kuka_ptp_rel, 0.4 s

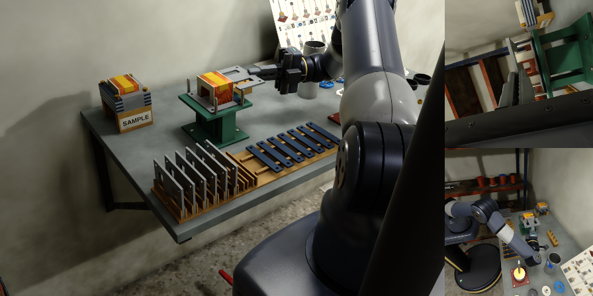R joints 42 78 49 76 109 -39, 577 -191 134, 32 95 1, 0 1 -100, 5. Torso joints 525. Base. Camera -153 405 566, 67 -47 -58, -56 -83 1

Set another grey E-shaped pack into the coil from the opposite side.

PTP_REL {A1 -0.34, A2 3.33, A3 -1.33, A4 -0.22, A5 -0.36, A6 -1.71}
GRIP(0.2)
